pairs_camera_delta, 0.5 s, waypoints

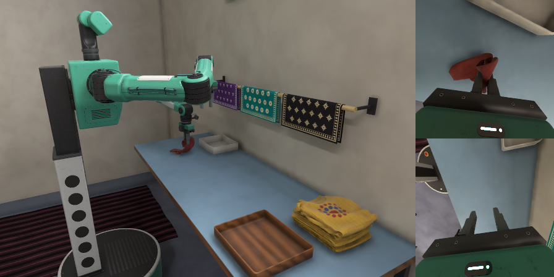R -8 -168 1396, 3 95 32, 89 -17 43, 40. L -131 22 1738, 1 95 31, 61 24 -76, 11. Base. Camera 637, -3 -95 -31

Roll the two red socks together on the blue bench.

R: position x=-1 y=+0 z=+0 | L: position x=+13 y=+18 z=-4 rotation rx=-5.8 ry=+0.2 rz=-4.9 grip=-3 | base forward=+0 left=+0 turn_left=+0.0
